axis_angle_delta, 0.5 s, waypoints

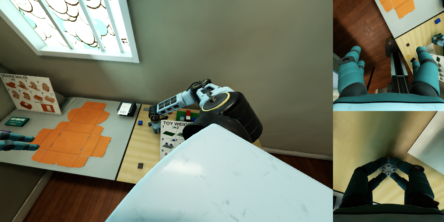R 390 -314 803, 0 0 -100, -89 46 0, 5, tips 20 -10 130, 19 11 131, -19 10 130, -19 -11 130. L 458 152 1266, 0 0 -100, 0 -100 0, 112, tips 19 66 131, 19 -66 131, -19 -66 131, -19 66 131. Base. Head -52 54. Camera 99 -58 1563, 36 -46 -81, -79 -62 0

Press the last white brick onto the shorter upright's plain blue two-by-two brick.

right position: -0.4 -1.7 5.7; rotation: -0.05 -0.07 1.00 0.8; gripper: 0.0; thumb: -0.1 1.8 -1.0; index: 0.0 -3.0 -1.9; middle: 0.0 -2.9 -1.8; ring: 0.0 2.9 -1.8
left position: 0.0 0.0 0.0
base: 0.0 0.0 0.0
head: 0.1 0.0
